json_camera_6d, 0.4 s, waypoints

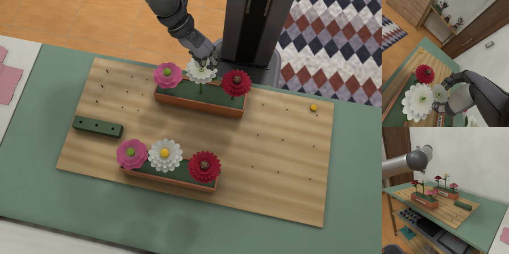R 30 -178 888, 2 33 95, 82 54 -20, 37, tips 12 15 104, 20 64 105, 5 64 105, -9 35 51. Base. Camera 1859, -1 -32 -95
{"arm": {"position": [0.030, -0.178, 0.888], "rotation": [0.572, -0.778, 0.259, 0.820, 0.537, -0.199], "gripper": 0.037, "thumb": [0.012, 0.015, 0.104], "index": [0.020, 0.064, 0.105], "middle": [0.005, 0.064, 0.105], "ring": [-0.009, 0.035, 0.051]}, "base": [0.000, 0.000, 0.000]}

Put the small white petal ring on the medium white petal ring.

{"arm": {"position": [0.029, -0.178, 0.921], "rotation": [0.572, -0.779, 0.257, 0.820, 0.537, -0.199], "gripper": 0.022, "thumb": [0.012, 0.019, 0.104], "index": [0.020, 0.061, 0.105], "middle": [0.005, 0.063, 0.104], "ring": [-0.009, 0.035, 0.051]}, "base": [0.000, 0.000, 0.000]}
